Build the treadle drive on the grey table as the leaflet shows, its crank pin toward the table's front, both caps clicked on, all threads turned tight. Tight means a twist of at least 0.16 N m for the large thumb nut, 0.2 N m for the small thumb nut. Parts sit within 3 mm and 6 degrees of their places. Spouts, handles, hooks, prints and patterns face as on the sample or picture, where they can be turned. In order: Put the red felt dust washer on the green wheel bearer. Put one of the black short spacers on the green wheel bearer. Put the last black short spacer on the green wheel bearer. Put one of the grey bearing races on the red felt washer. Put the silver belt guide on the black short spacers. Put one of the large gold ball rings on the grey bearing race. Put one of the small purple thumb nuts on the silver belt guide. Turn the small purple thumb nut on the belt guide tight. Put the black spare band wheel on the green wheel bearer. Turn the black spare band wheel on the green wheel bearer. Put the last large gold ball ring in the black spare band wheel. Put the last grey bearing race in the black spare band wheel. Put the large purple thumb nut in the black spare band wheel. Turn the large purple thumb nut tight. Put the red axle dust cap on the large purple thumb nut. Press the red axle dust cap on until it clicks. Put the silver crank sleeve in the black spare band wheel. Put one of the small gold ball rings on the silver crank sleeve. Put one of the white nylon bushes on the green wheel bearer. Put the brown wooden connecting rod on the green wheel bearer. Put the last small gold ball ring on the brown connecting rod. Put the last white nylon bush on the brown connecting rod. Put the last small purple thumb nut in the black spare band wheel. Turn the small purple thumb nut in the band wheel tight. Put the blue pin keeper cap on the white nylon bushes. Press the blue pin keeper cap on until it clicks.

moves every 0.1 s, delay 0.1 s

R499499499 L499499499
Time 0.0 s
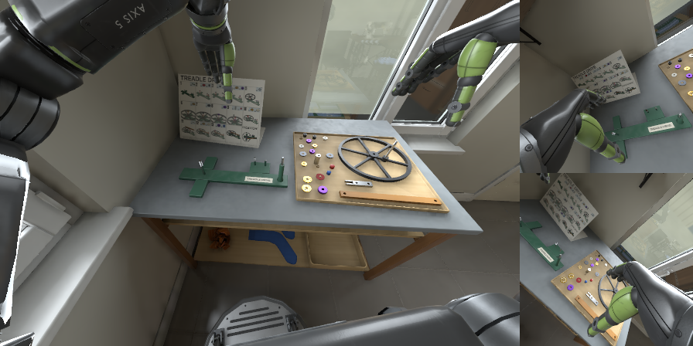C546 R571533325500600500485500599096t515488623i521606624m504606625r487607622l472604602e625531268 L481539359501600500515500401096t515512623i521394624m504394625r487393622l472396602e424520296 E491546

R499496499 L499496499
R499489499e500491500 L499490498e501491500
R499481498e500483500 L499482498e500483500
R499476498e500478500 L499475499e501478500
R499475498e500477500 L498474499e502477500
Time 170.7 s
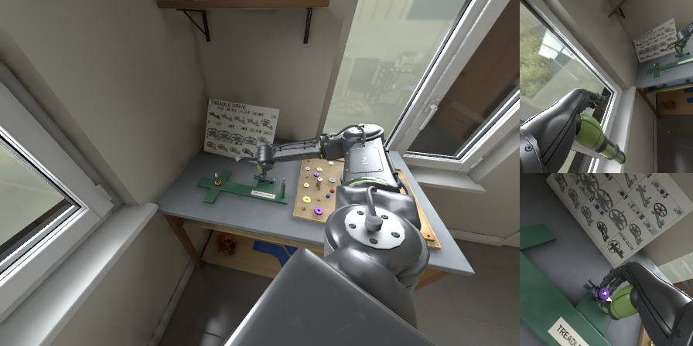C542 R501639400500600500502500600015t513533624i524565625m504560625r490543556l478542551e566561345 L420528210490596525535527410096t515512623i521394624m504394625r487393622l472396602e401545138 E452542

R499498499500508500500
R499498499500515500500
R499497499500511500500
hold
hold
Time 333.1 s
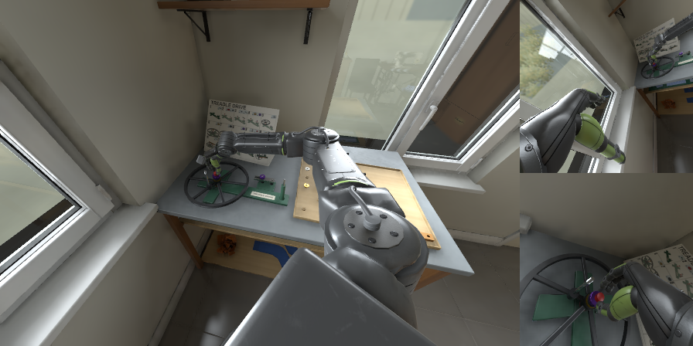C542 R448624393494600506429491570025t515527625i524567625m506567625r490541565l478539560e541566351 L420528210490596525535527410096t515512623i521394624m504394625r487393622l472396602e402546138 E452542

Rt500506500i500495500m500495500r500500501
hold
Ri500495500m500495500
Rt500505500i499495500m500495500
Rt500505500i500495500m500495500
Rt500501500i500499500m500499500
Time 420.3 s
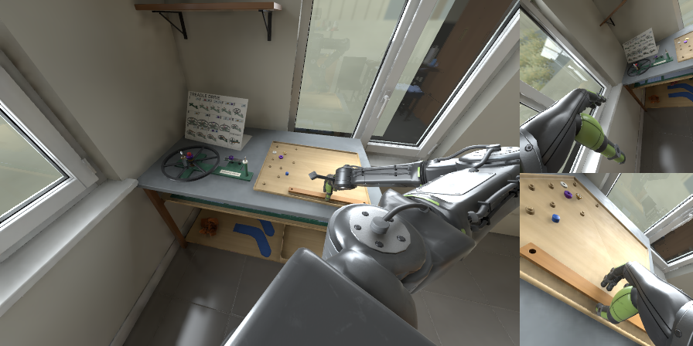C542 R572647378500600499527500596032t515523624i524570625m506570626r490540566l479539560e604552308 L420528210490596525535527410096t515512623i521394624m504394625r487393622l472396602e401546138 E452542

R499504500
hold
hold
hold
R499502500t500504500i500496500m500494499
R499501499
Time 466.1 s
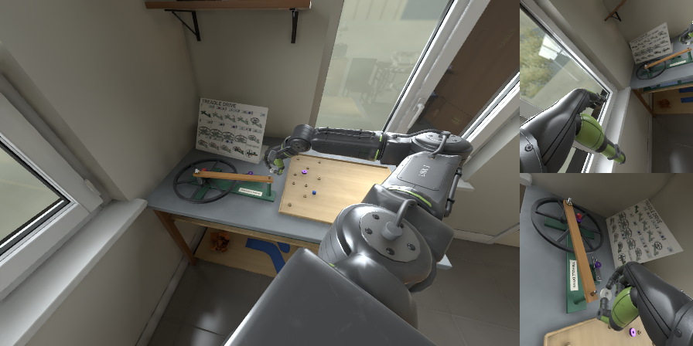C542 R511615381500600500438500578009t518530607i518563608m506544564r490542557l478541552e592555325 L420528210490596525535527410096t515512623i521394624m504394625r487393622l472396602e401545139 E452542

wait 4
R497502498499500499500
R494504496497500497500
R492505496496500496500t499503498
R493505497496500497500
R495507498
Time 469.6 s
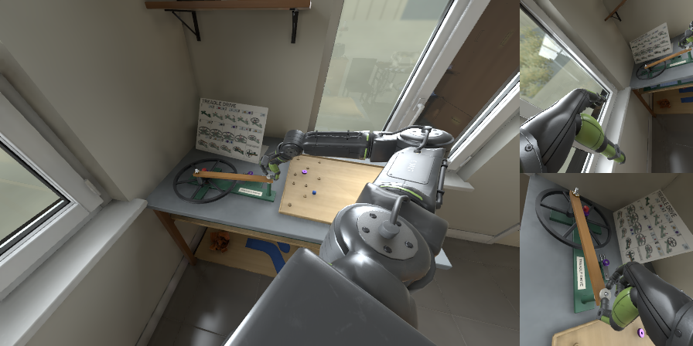C542 R508622379505600494438508578009t517530607i518563608m506544564r490542557l478541552e588555330 L420528210490596525535527410096t515512623i521394624m504394625r487393622l472396602e401546139 E452542

R500504500
R499502500
hold
hold
Rt499502498i500497499
Rt500501500i500499500
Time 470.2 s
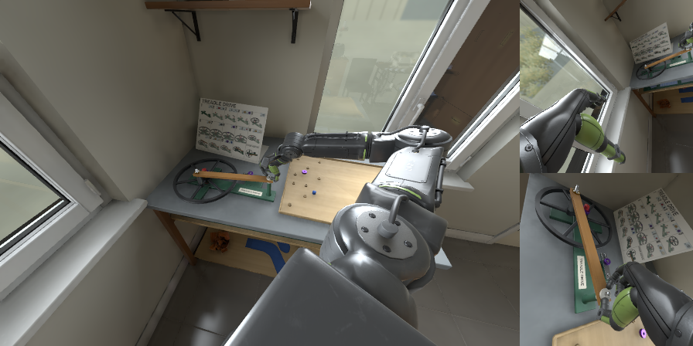C542 R508624380505600494438507578009t517530607i518563607m506544564r490542557l478541552e588555330 L420528210490596525535527410096t515512623i521394624m504394625r487393622l472396602e401546139 E452542

Rt500499500i500501500
Rt500496501i500503500
Rt500494501i500506500
Rt500494500i499507500m500499504r500499504l500500502
Rm500500506l501498505
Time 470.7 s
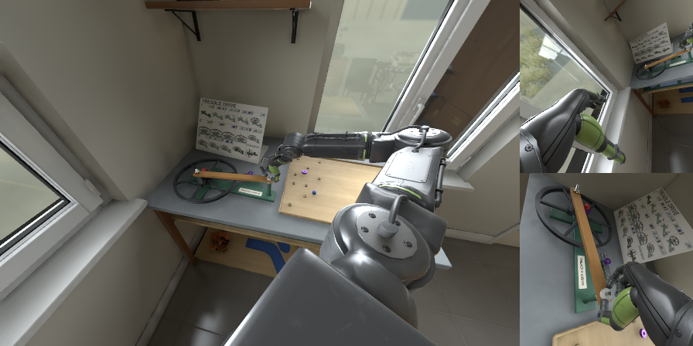C542 R508624379505600494438508578014t517527607i518566608m506544564r490542557l478541552e588555330 L420528210490596525535527410096t515512623i521394624m504394625r487393622l472396602e401546139 E452542

Rm500500506l500499504
Rm500500506r500500502
Rr500500502l500500502
R500498500
R500493500m500500501r500500502
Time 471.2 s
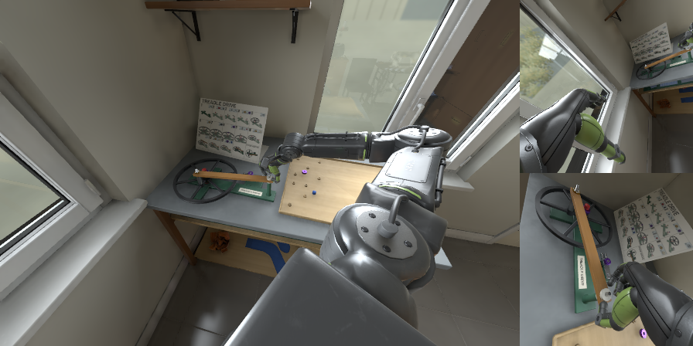C542 R508624379505600494438508578020t517523607i517571607m506544573r490541562l478540556e588555330 L420528210490596525535527410096t515512623i521394624m504394625r487393622l472396602e401546139 E452542

R499487500m500500501r500500502l500500502
R499481500r500500502
R500477500
R500479500r500499501l501499501
R499486500r500499501
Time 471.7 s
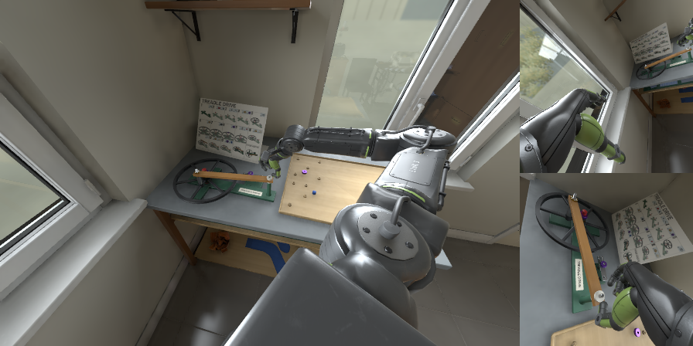C542 R508616379505600495438507578020t517523607i517571607m506543574r490541565l478540559e589555329 L420528210490596525535527410096t515512623i521394624m504394625r487393622l472396602e401545139 E452542

R499493500
R499497500
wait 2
Rt500500501i500501503m500500501
Rt501495508i500508510m499501511
Rt502482516i501521517m499514535
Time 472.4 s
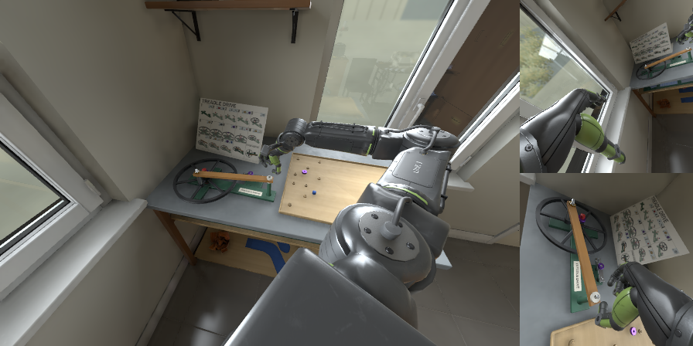C542 R508613379505600494438508578020t517523607i517571608m506543574r490540566l479539560e589555329 L420528210490596525535527410096t515512623i521394624m504394625r487393622l472396602e401545139 E452542

Rt499472516i504529514m499537547
Rt500472508i506525506m501558538
Rt498481500i503510500m501544517
Rt498491498i504504499m501528502
Rm501512499
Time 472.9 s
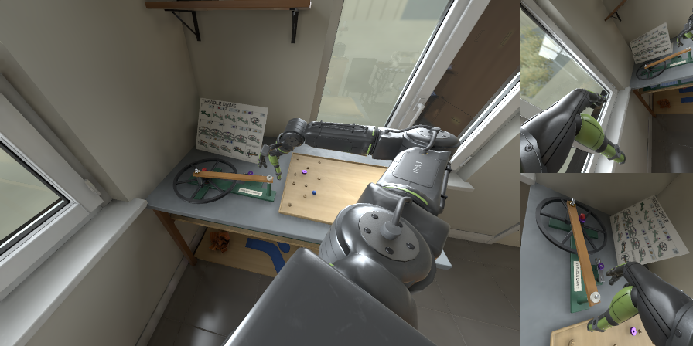C542 R508613379505600494438508578095t517490623i521603625m506597626r490540566l479539560e589555329 L420528210490596525535527410096t515512623i521394624m504394625r487393622l472396602e401546139 E452542

Ri502503499
R500499500t500508502i501495501m500494500
R506499505500502500500t500517502i500486501m500487500
R513499511500505500500t500516501i500485501
R522500518501508500500t500512500i500489500m500488500
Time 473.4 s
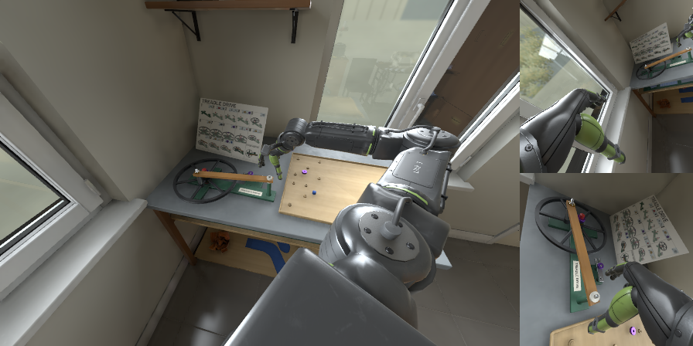C542 R510613381505600494440508579082t515499625i524596626m506596625r490540566l479539560e590555328 L420528210490596525535527410096t515512623i521394624m504394625r487393622l472396602e401546139 E452542

R531500525502510500500t500509499i500489499m500488500e508503491
R537499530502512500500t500513500i500489500m500488500e508505491 Le501499499
R539499531502513501500t500513500i500488500m500488500
R538499531502514501500t500512500i500488500m500488500
R537500530502515500500t500501500i500499500m500499500
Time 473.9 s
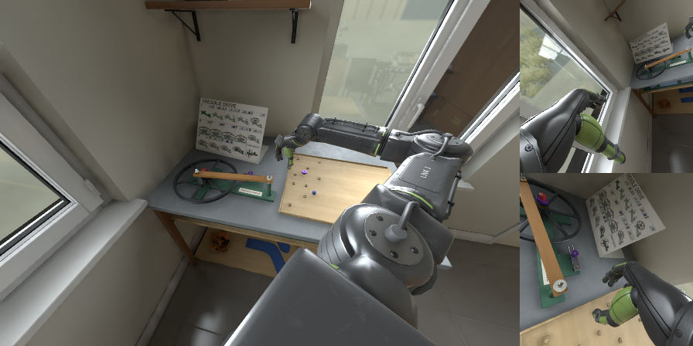C542 R528613396503600496458505591047t515517624i524578625m506578625r490540566l479539560e593556324 L420528210490596525535527410096t515512623i521394624m504394625r487393622l472396602e401546138 E452542

R533501527502516500500t501513498i499493499m500494499r500500499l500500498
R529503523502516501500t500502500i500497500m500497500r500500501l501500500
R527508522503514500500t500503500l501500500
R526515522502511500500t500509498i500495499m500495499r500500499l500501500
R525526521501506500500t499499500i500499500m500499500r501500500l500500501
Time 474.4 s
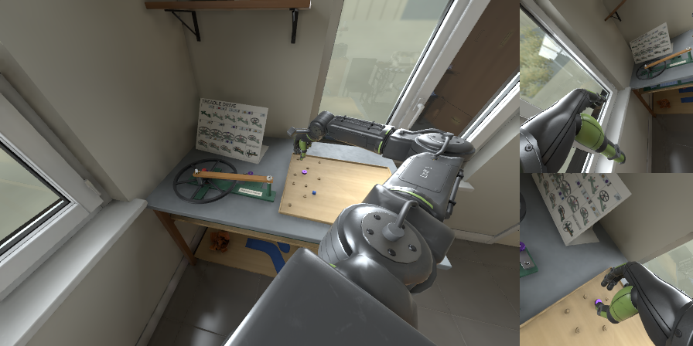C542 R544615410501600499483501599033t516524624i523571625m506571625r490540566l479539559e593555325 L420528210490596525535527410096t515512623i521394624m504394625r487393622l472396602e401546138 E452542

R522536518r501500500
R515540512m500502501r500500501l500500501
R508537507501500499500t500497501
R503529503i500501500
R500519500
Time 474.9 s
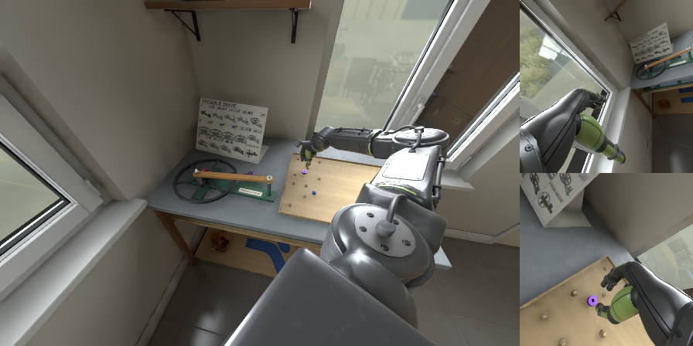C542 R554636418501600499489501599033t515523624i523570625m506571625r490540566l479539560e586556332 L420528210490596525535527410096t515512623i521394624m504394625r487393622l472396602e401546138 E452542

R499510499
hold
hold
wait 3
R499498499
hold
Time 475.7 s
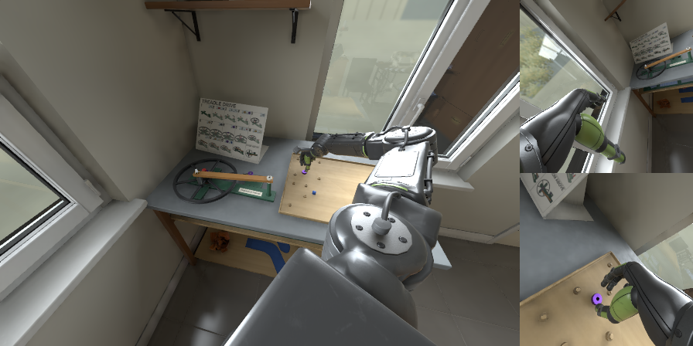C542 R554640418501600500489500599033t515523625i523571625m506571625r490540566l479539560e585556333 L420528210490596525535527410096t515512623i521394624m504394625r487393622l472396602e401546138 E452542

hold
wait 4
R501506499500500501500
R502513498
R501515498501500500500
R500514499
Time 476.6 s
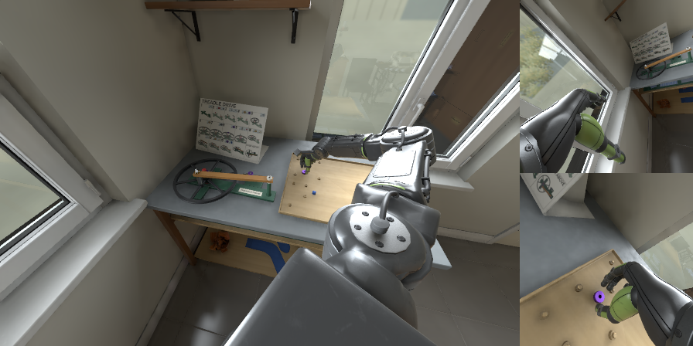C542 R555645418500600500489500599033t515523625i523571625m506571625r490540566l479539560e583556334 L420528210490596525535527410096t515512623i521394624m504394625r487393622l472396602e401546138 E452542

R499511500
R499508500
hold
hold
R500502500500500500500
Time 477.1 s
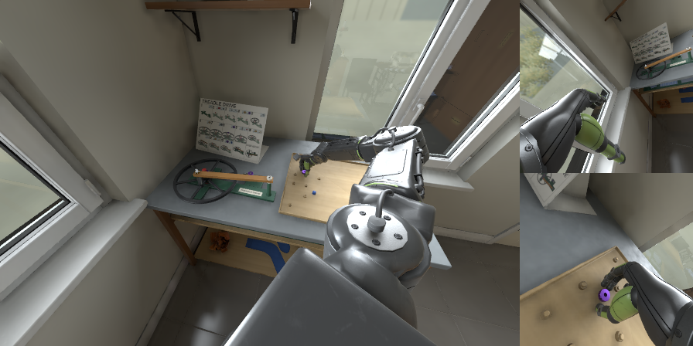C542 R555648418500600500489500599033t515523624i523571625m506571625r490540566l479539560e582557336 L420528210490596525535527410096t515512623i521394624m504394625r487393622l472396602e401546138 E452542

hold
hold
R500499500t501506500i500496500m500495500
R500497500
Ri500496500m500495500
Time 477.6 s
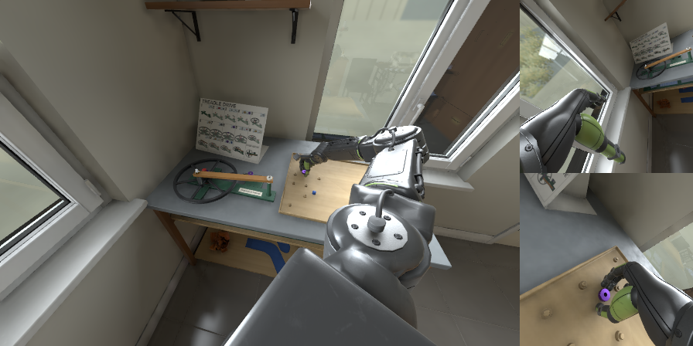C542 R555648418500600500489500599029t515525625i524569625m506569625r490540566l479539560e582557335 L420528210490596525535527410096t515512623i521394624m504394625r487393622l472396602e401546138 E452542

Rt500505500i500496500m500495500
Ri500496500m500495500
Rt499499500i500496500m500499500
Ri500495500
Rt500505499i500499500m500497499l500500499
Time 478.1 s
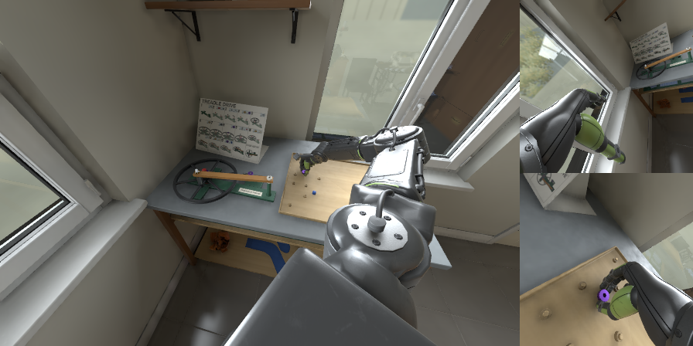C542 R555648418500600500489500599022t515528625i524564625m506564626r490540566l479539560e582557335 L420528210490596525535527410096t515512623i521394624m504394625r487393622l472396602e401546138 E452542

Rt501512497i500498499m500494498r500500498l500500498
Rt502515497m500494498r500500497l501500497
Rt501512497i499496499
Rm499494498r500500497l501501497
Rm499493497r500500497
